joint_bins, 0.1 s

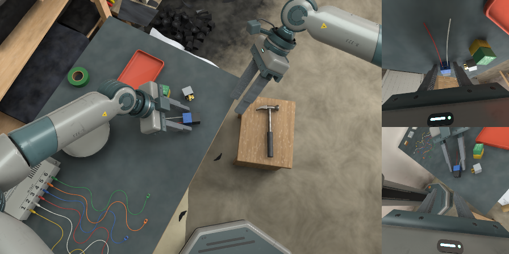R joints 91 28 -94 79 -47 80 -31, 596 -38 114, -43 51 -75, 84 -7 -53, 55. L joints 97 42 -115 100 -57 43 -56, 603 105 20, -4 -59 -80, 100 -7 0, 50. Torso joints 608. Camera 322 140 880, 28 -5 -96, -17 -99 1

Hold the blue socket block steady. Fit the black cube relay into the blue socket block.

128 128 128 128 128 128 128 109 130 129 129 128 129 130 128 101 128
